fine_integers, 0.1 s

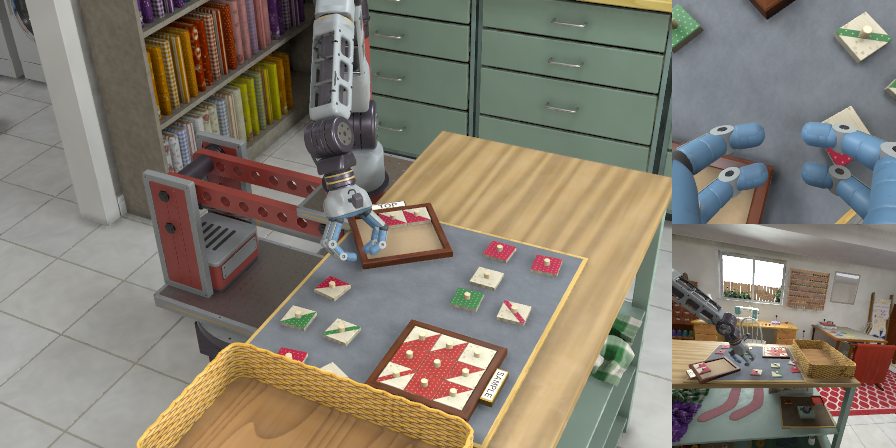R 595 -463 60, 39 -28 -88, -60 -80 -1, 27, tips 18 -22 131, 18 22 130, -18 22 130, -18 -22 130. Base. Camera 1345 -1745 1154, -44 70 -56, 87 50 -6
59454,-46334,5986,27625,-9208,7136,2725,1842,-2171,13069,1842,2154,13025,-1842,2177,13022,-1842,-2162,13033,0,0,0

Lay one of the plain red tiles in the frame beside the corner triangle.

59670,-51674,5990,26743,-10594,6965,2747,1842,-2160,12994,1842,2143,13033,-1842,2216,13011,-1842,-2201,13022,-6,19,0
